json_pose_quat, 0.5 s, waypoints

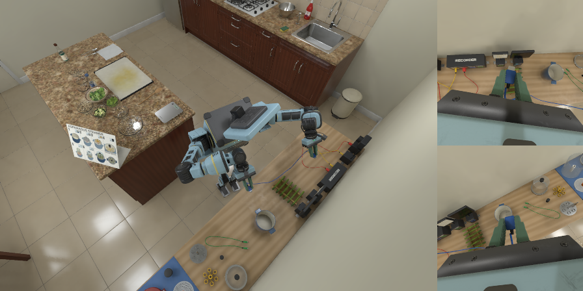R 486 -140 473, 66 0 -75, 0 -100 0, 20. L 481 326 469, 61 0 -79, 0 -100 0, 20. Base. Camera 802 -471 1643, -47 22 -85, 45 89 -2
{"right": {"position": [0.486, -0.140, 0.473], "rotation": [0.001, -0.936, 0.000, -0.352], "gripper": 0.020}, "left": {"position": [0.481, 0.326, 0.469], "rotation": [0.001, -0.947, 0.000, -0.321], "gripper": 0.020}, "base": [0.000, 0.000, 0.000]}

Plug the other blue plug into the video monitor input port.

{"right": {"position": [0.485, -0.140, 0.473], "rotation": [-0.002, -0.935, 0.007, -0.354], "gripper": 0.000}, "left": {"position": [0.480, 0.326, 0.470], "rotation": [-0.001, -0.947, 0.005, -0.321], "gripper": 0.000}, "base": [-0.011, 0.068, 0.230]}
